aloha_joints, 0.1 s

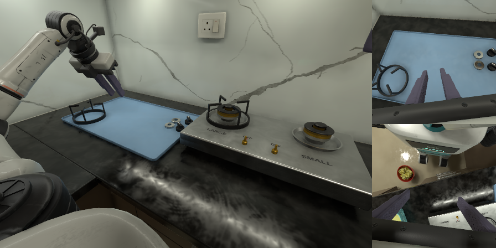R joints 159 -4 -110 52 -20 115 -120, 304 27 353, 0 0 -100, 0 100 0, 128. L joints 93 111 -56 90 -101 95 14, 276 734 151, 42 35 -84, 64 -77 0, 34. Torso joints 218. Base. Head 54 29. Camera 124 73 354, 52 71 -48, 81 -59 0
[1.628, 1.941, -0.979, 1.570, -1.759, 1.658, 0.242, 0.26, 2.778, -0.077, -1.924, 0.905, -0.347, 2.007, -2.094, 1.00, 0.218, 0.000, 0.000, 0.000, 0.938, 0.501]

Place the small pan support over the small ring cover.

[1.603, 1.992, -0.983, 1.507, -1.815, 1.624, 0.275, 0.26, 2.778, -0.077, -1.924, 0.904, -0.348, 2.008, -2.095, 1.00, 0.218, 0.000, 0.000, 0.000, 0.936, 0.501]
